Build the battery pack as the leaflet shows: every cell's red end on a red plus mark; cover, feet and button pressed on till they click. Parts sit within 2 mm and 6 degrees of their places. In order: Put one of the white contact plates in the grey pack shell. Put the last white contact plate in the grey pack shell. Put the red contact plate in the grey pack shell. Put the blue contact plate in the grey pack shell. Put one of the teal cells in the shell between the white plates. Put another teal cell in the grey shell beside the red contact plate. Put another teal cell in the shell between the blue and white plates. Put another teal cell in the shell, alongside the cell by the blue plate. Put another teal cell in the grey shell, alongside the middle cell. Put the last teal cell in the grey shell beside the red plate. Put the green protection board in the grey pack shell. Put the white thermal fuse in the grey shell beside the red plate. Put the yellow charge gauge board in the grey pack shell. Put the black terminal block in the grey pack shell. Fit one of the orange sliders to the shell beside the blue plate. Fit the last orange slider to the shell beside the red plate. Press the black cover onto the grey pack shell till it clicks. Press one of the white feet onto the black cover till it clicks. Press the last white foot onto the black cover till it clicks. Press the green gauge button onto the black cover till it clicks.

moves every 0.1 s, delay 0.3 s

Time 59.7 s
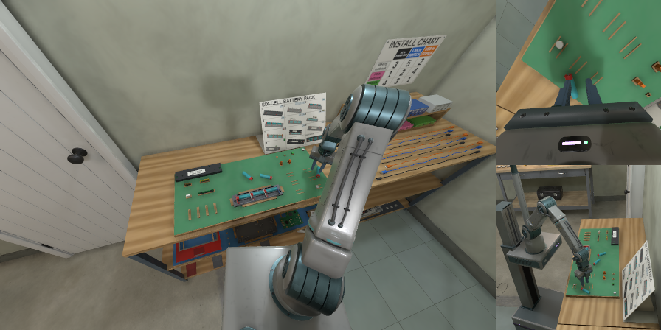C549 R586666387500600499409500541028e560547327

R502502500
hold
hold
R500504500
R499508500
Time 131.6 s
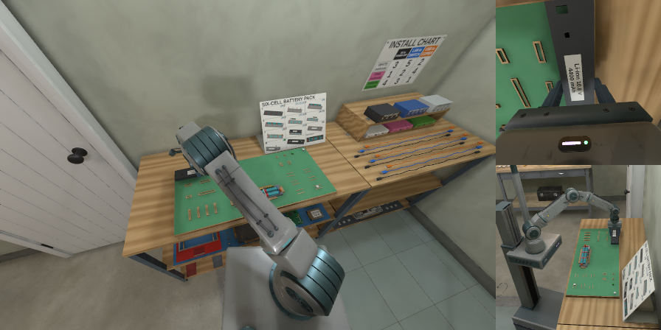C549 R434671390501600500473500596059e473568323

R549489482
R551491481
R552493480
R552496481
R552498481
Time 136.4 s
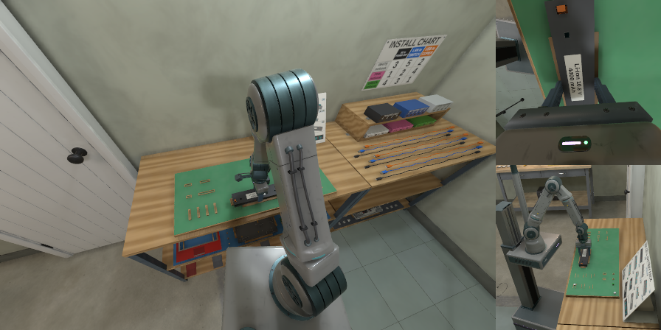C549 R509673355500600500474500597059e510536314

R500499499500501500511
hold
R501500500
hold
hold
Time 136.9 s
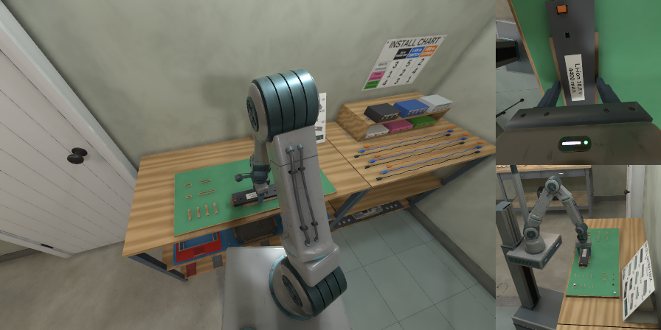C549 R509673354500600500474500597070e510536314

hold
R500493500
R502486500
R511483502
R524484504
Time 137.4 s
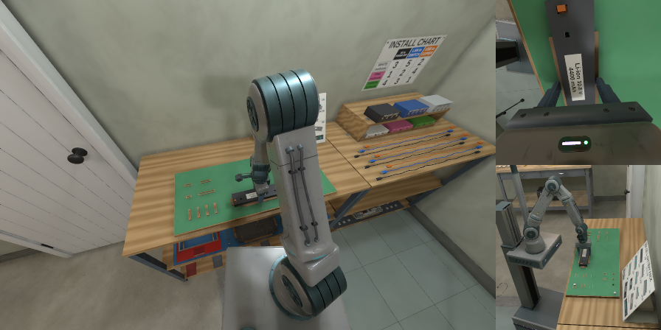C549 R509673354500600500475500597070e510536314

R538488507
R549491508499499500460
R555494509499499500460
R557496510500499500460
R557499509500500499490
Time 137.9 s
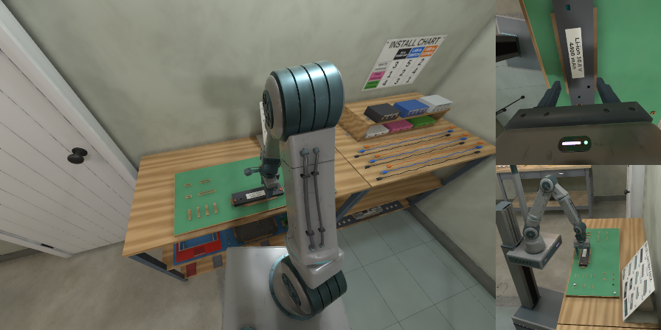C549 R521665356500600500475500597070e516532309

R558500510
R558502510
R557503509
R556505509500499500500
R554507509
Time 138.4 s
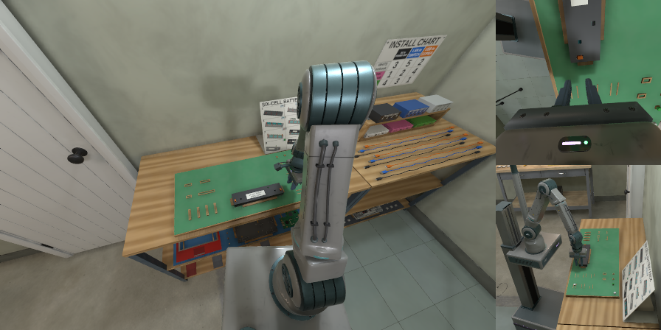C549 R551664361500600500474501596027e530533314

R549510508
R540511506
R526512504
R514511503
R506507501
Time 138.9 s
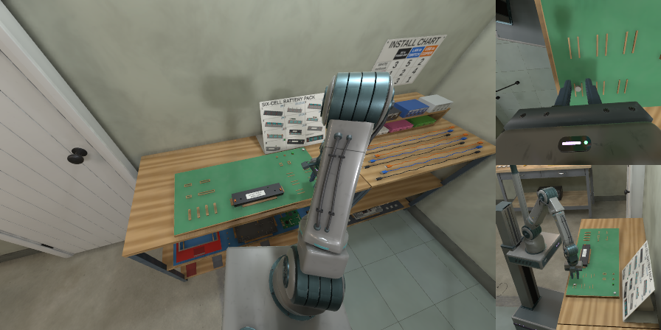C549 R578668366500600499473501596027e544539322

hold
R500500500
hold
hold
hold
R500503500
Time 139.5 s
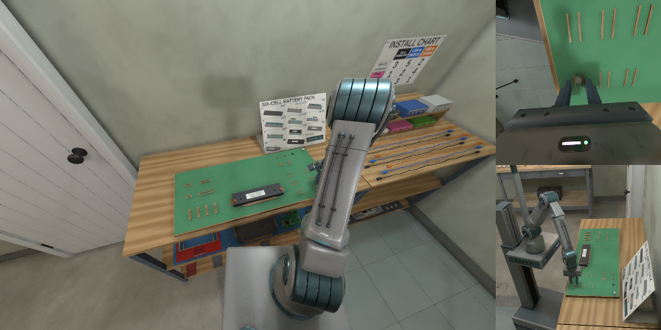C549 R584671367500600499473501596027e550543326

R499506500
R499508500
R500507500
R501505500
hold
hold
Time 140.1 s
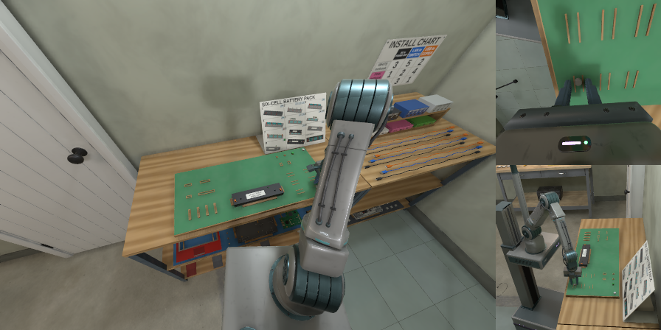C549 R583673367500600499473501596027e550544327

R499500500500500500473
hold
hold
hold
hold
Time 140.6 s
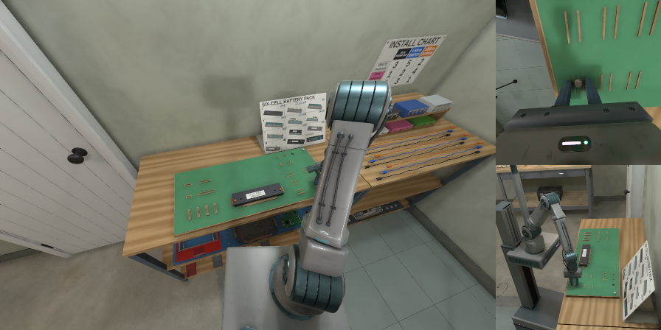C549 R584675367500600499473501596016e551544328

hold
R500496500
R499491500500498500500
R495485499500492500500
R488482497500484500500
R475482496500475500500
R463485494500468500500
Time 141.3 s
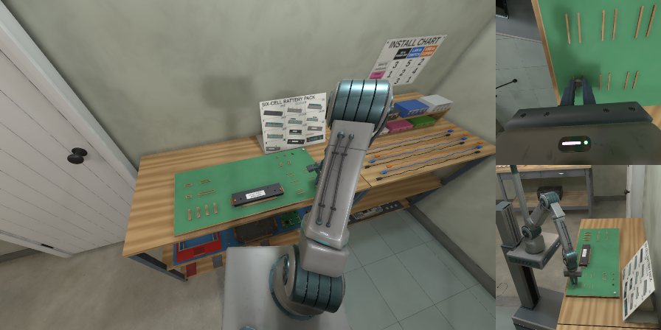C549 R583672367500600499471501596014e550543327

R454488493499465500500
R450491492499464500500
R447494492500464500500
R447497491500464500500
R448499491500465501500
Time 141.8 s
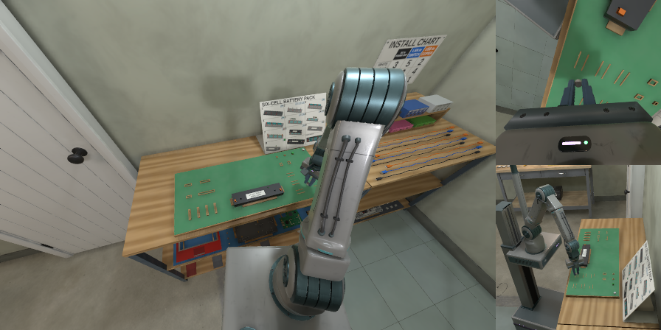C549 R563664364500600499422501563014e542534316

R450501492499465501500
R456503493499465500500
R463506495500466500500
R475507496500473501500
R485507497500482501500
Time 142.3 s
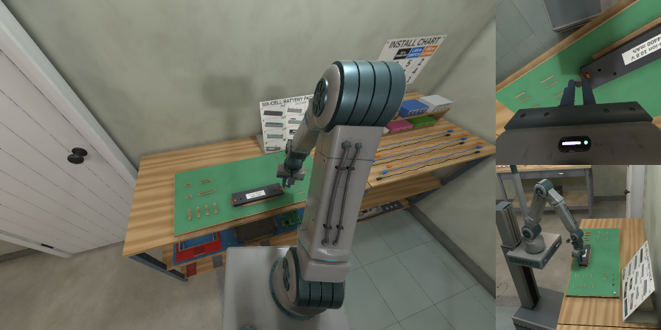C549 R537664359501600499400501503014e535531312

R493505499500491500500
hold
hold
hold
R500502500
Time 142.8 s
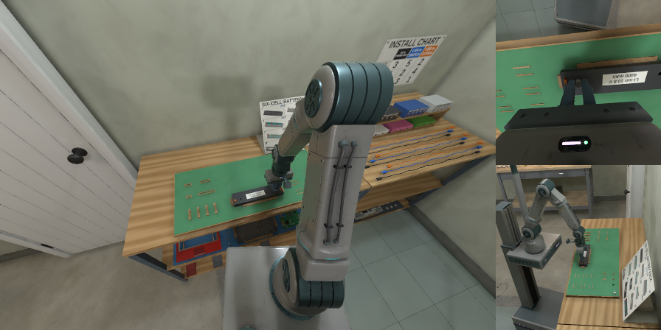C549 R529667358500600499404500473014e533532313

R500505501
R500505501
R500504500
R500503500
R501503500
R501504500
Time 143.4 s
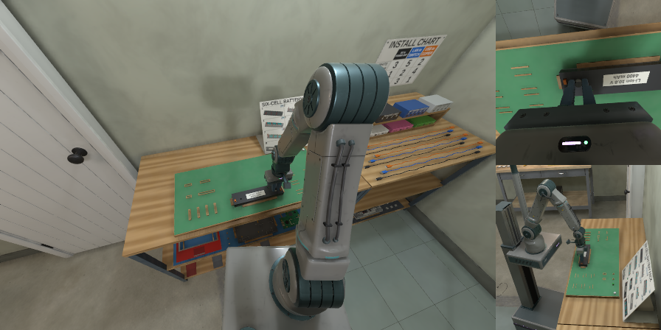C549 R529668358500600499404500474014e533533315

R500505500
R500506500
R500507500500500500500
hold
hold
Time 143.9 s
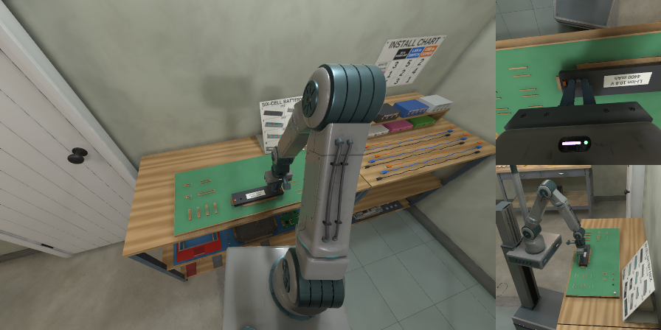C549 R529669359500600499403500474014e533534316

R501504500
R501501500
R501499500
R500498500
hold
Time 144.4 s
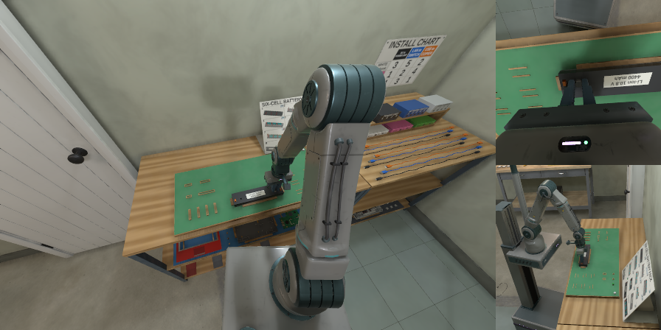C549 R529669359500600500404500474014e533534316

hold
hold
R500500500
R500501500500500500510
R500500500500500500508
hold
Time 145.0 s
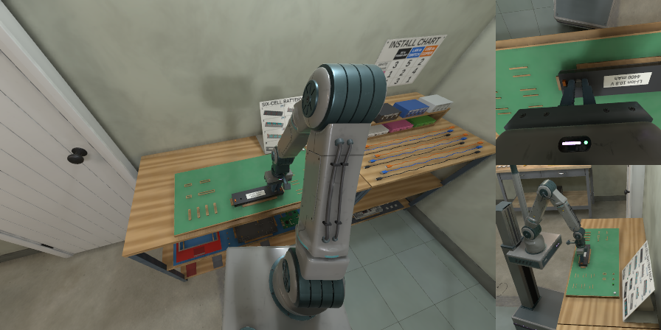C549 R529669358500600499404500474014e533534315

hold
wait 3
R501496500
R501492501
R505489507
R511489515
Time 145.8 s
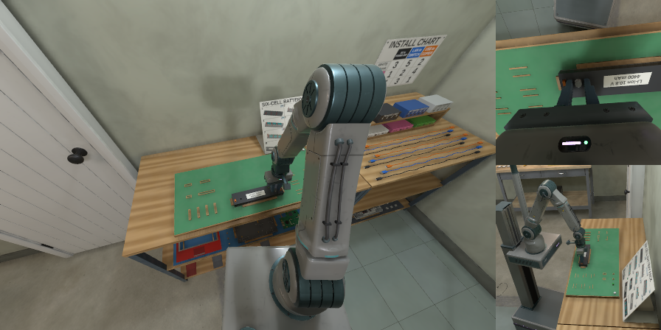C549 R529669358500600499404500474022e533533315

R518491526
R523493534500500500505
R527496540
R530497543
R531498545
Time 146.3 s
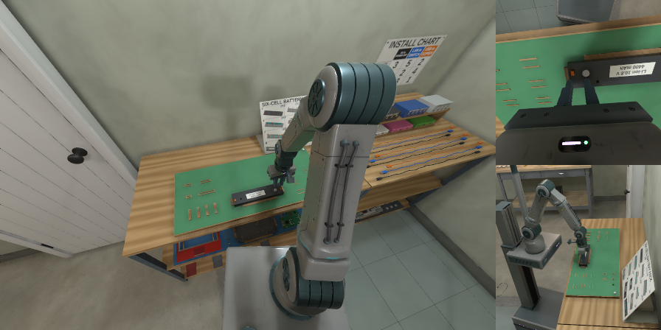C549 R535664367500600499404500474022e537534316

R531498545
R531500545
R531501545
R531502545500499500500
R531502545
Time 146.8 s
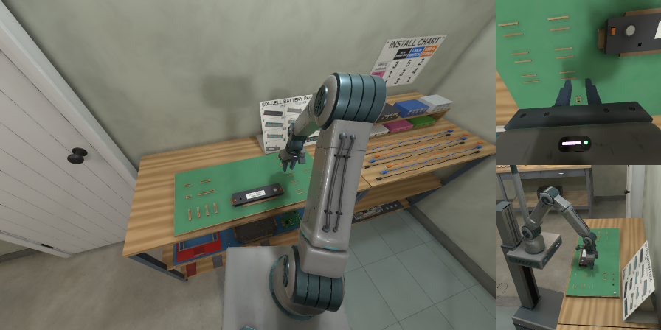C549 R549662387500600499404500474027e544541326

R531503545
R531505544
R530507544
R529509542
R525510537
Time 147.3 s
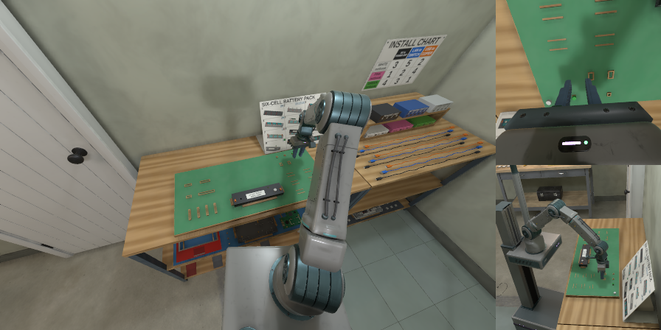C549 R565663411500600499404499473027e552556339

R520511529
R513512520
R507512511
R503507505
hold
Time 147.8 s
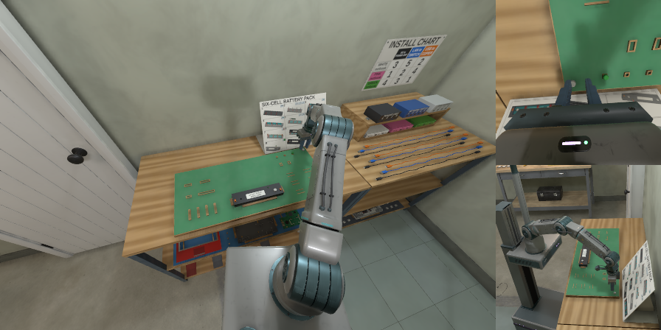C549 R579668431500600498404499473027e559580351

hold
hold
R500503500
R499506500
R499508500
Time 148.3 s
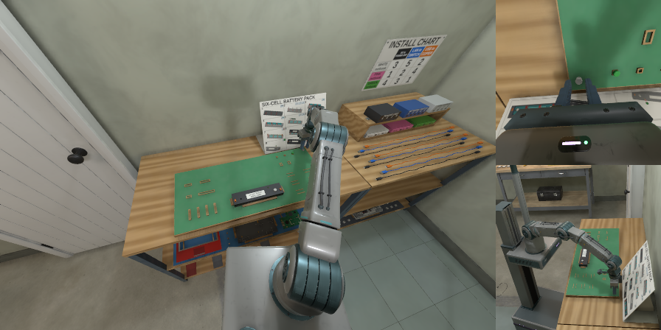C549 R581671434500600499404500473027e560586353

R500507500
R500506500
hold
hold
R500500500500500500474
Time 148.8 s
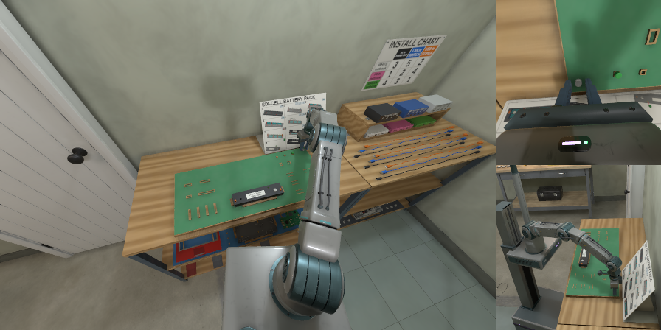C549 R581674434500600499404500473027e560587354

hold
hold
hold
hold
hold
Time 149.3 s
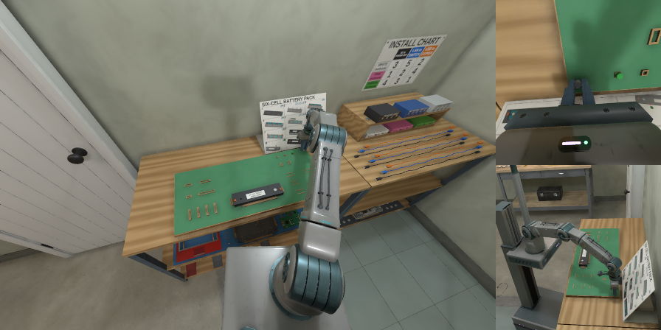C549 R581675434500600499404500473013e560588354

R500496500
R499491499
R495485495
R489483490
R480482482
R472485474
R466487467
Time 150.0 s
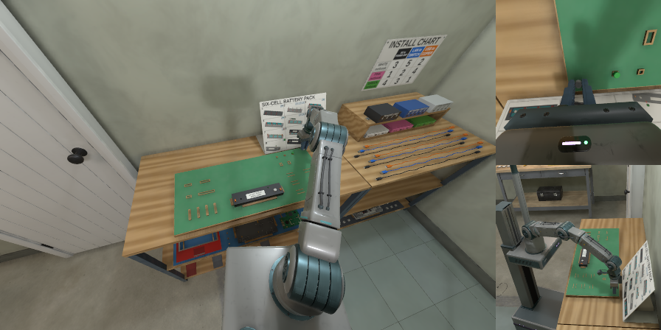C549 R580672433500600499404500473014e559585353

R462489463
R460491462
R460493462e484466477
R460495463
R461496462
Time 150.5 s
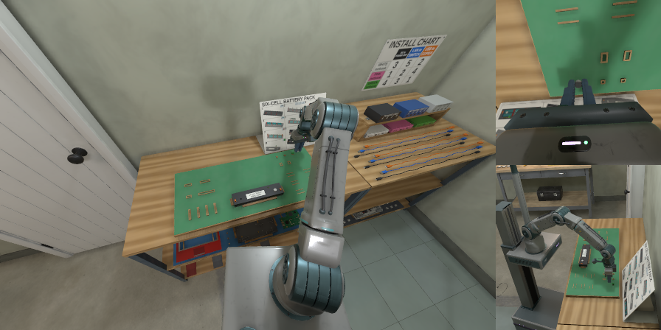C549 R563664417500600500404500473014e550558341

R460496462
R460497462
R460498462
R460499462
R460499462
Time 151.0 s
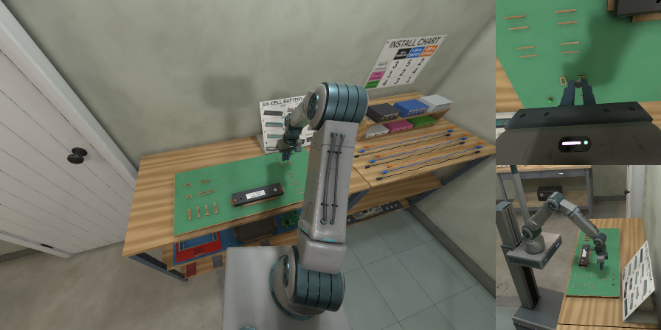C549 R544662399500600500404500473014e542546332

R460500462
R460501462
R460501462
R460502462
R460503462
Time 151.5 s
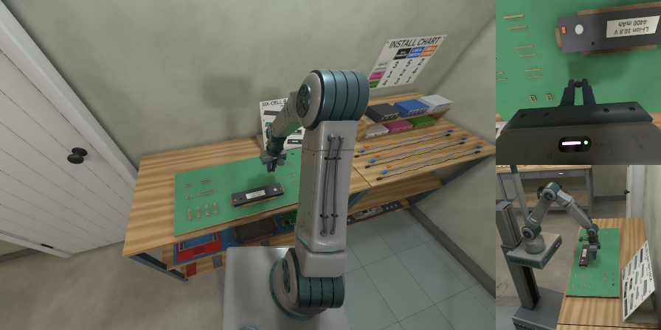C549 R523661379500600500404500473014e532537321

R460504463
R462505465
R467506469
R473507474500501500500
R481508482
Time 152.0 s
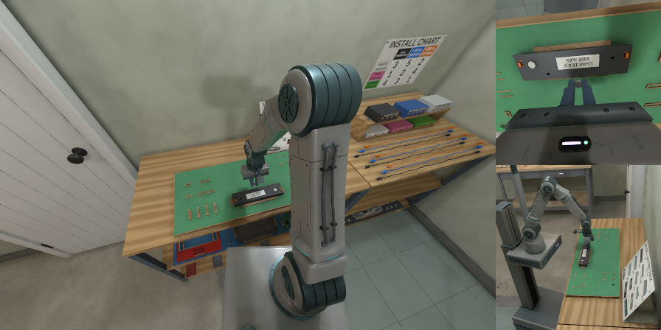C549 R500663358501600499404501473014e520532311

R488509489
R495506495
hold
hold
hold
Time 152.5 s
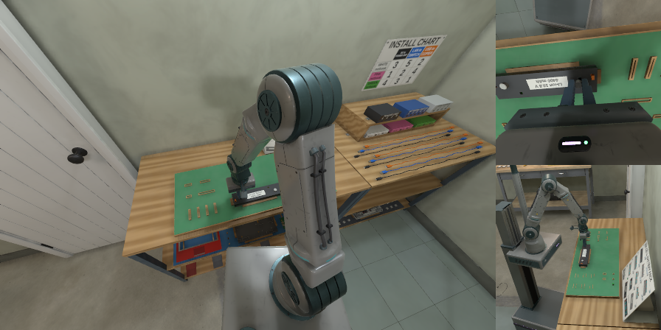C549 R490666348501600499404501474014e514532309

R500502500
R500504500
R501505500
R501504500
R500503500
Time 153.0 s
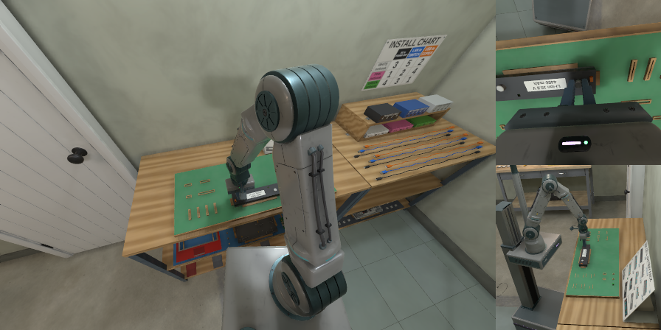C549 R489667347501600499404501474014e514533310

R500503500
R500504500
R500505500
R500506500
R500507500
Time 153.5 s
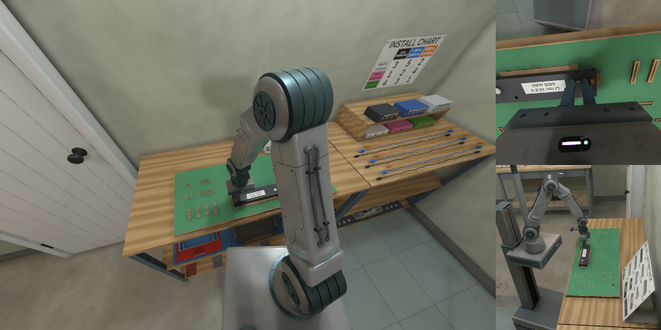C549 R489669347501600499404501474014e513534311

hold
hold
R500503500
R500501500
R500499500
R500498500
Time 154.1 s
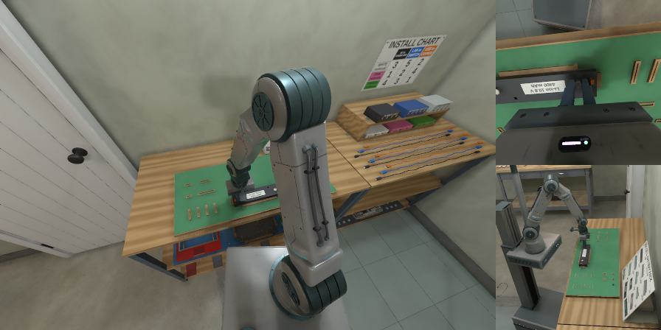C549 R489670348501600500404501474014e512534312

hold
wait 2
R500500500500500500510
R500500500500500500508
hold
hold
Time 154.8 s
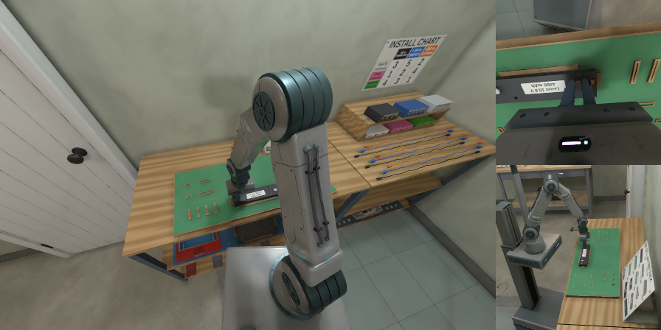C549 R489669347501600499404501474023e513534311

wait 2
R500496500
R501492501
R507489507
R514489514
R523490525
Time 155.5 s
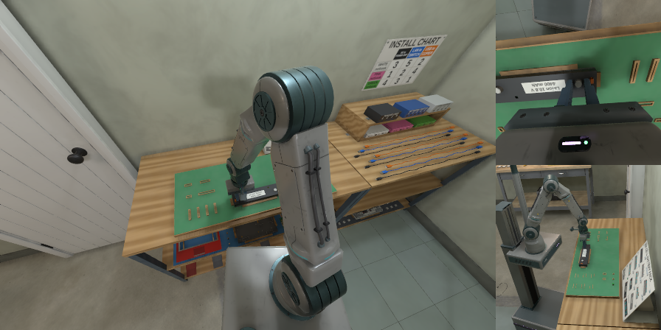C549 R489668347501600499404501474022e513533311

R530492532500499500503
R536494538
R539496540
R540497541
R539498542
